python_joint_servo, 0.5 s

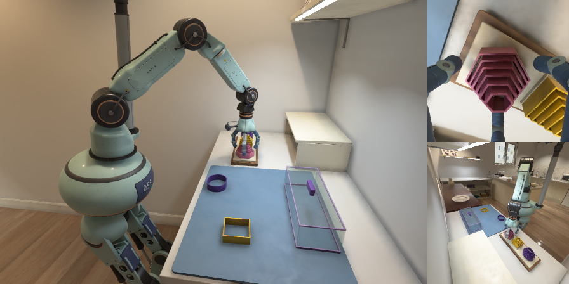R joints -34 42 93 -5 40 -52, 440 307 64, 0 0 -100, 1 100 0, 95, tips 0 -56 147, 48 28 146, -48 28 147. Torso joints 300. Base. Camera 476 -740 525, -16 91 -38, 99 17 -2
arm.servo_j([-0.591, 0.729, 1.627, -0.087, 0.701, -0.904])
arm.gripper.move(0.095)
arm.move_thumb(0.000, -0.056, 0.147)
arm.move_index(0.048, 0.028, 0.146)
arm.move_middle(-0.048, 0.028, 0.147)
torso.move(0.300)
base.move(0.000, 0.000, 0.000)

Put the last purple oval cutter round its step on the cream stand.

arm.servo_j([-0.505, 0.513, 1.863, -0.074, 0.677, -0.840])
arm.gripper.move(0.096)
